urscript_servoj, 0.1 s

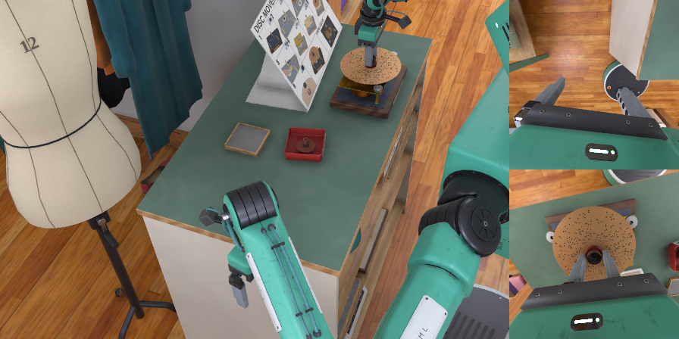R joints 107 60 -104 110 -82 87 38, 541 -319 120, -1 0 -100, -20 98 0, 34. L joints -51 84 79 125 104 -115 33, 348 488 224, 0 0 -100, 0 -100 0, 110. Torso joints 607. Base. Camera -75 965 1209, 44 -52 -73, -82 -57 -9
servoj([1.8594, 1.0397, -1.8218, 1.9154, -1.4313, 1.5257, 0.6560]) # right
rq_move(177) # right
servoj([-0.8842, 1.4650, 1.3865, 2.1826, 1.8174, -2.0140, 0.5683]) # left
rq_move(0) # left
set_torso([0.607])
set_base([0.000, 0.000, 0.0000])

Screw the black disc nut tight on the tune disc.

servoj([1.8300, 1.0461, -1.7863, 1.9157, -1.4398, 1.5383, 0.1800]) # right
